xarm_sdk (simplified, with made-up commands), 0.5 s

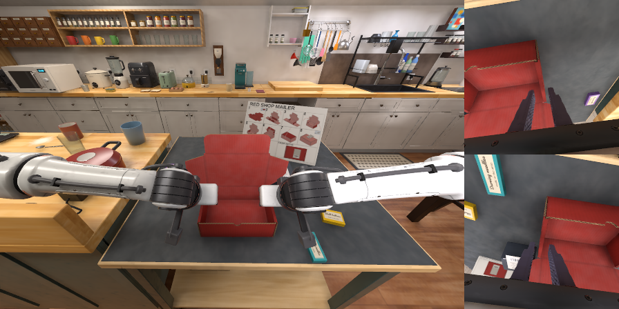R 492 -134 110, 59 -1 -81, 1 100 0, 30. L 497 99 110, 59 0 -81, 1 100 0, 30. Base. Head 0 34. Camera 158 0 518, 83 0 -57, 0 -100 0
right.set_servo_cartesian([492.0, -133.7, 109.7, -179.8, 36.0, 179.4])
right.set_gripper_position(197)
left.set_servo_cartesian([496.9, 99.1, 110.4, 180.0, 35.9, 179.6])
left.set_gripper_position(198)
base.move(0.0, 0.0, 0.0)
head.move(-0.1, 34.4)

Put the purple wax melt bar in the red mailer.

right.set_servo_cartesian([467.7, -167.8, 139.0, -164.7, 20.5, 208.2])
right.set_gripper_position(463)
left.set_servo_cartesian([518.6, 195.6, 136.6, 180.0, 34.2, 180.1])
left.set_gripper_position(474)
base.move(0.0, -0.1, 0.0)
